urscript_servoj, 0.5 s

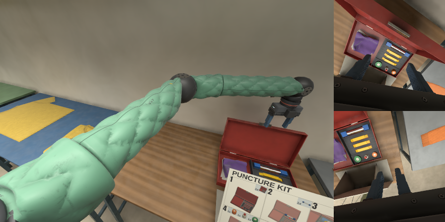R joints 111 83 -109 113 93 -91 -148, 627 -562 358, 0 0 -100, -4 -100 0, 26. L joints 91 -6 -92 64 92 -89 -94, 815 -315 326, 0 0 -100, 29 -96 0, 80. Torso joints 804. Base. Camera 140 26 763, 77 29 -56, 35 -94 0
servoj([1.9453, 1.4442, -1.9060, 1.9749, 1.6223, -1.5847, -2.5748]) # right
rq_move(194) # right
servoj([1.5966, -0.1110, -1.6031, 1.1089, 1.6113, -1.5469, -1.6332]) # left
rq_move(68) # left
set_torso([0.804])
set_base([0.000, 0.000, 0.0000])

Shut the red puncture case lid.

servoj([1.9052, 1.4468, -1.8581, 1.9755, 1.6207, -1.5942, -2.5745]) # right
servoj([1.5879, -0.1651, -1.5857, 0.8926, 1.5948, -1.5628, -2.0702]) # left
rq_move(55) # left
set_torso([0.800])
set_base([0.000, 0.000, -0.0003])
